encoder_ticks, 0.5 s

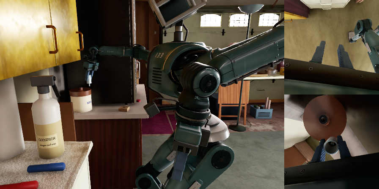R joints 117 74 -115 74 -93 77 30, 502 -582 235, 28 -17 -95, -51 -86 0, 29. L joints 60 144 -76 138 -72 60 -28, 157 461 189, 16 -5 -99, -34 -94 0, 32. Torso joints 308. Base. Camera 278 844 462, -11 -96 -24, -99 11 -1
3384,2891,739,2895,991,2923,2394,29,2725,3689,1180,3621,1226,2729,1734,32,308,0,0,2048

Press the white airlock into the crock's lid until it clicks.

3299,2697,729,2585,1088,2878,2328,0,2726,3690,1180,3621,1227,2730,1734,32,307,0,0,2048
